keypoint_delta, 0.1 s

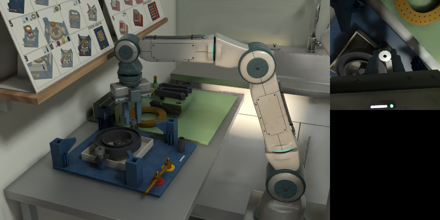R -105 546 1063, 0 100 0, 91 0 41, 24. Base. Camera 623, 0 43 90, 100 1 0

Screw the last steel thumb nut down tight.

R500499500520500517480500483 B500500500
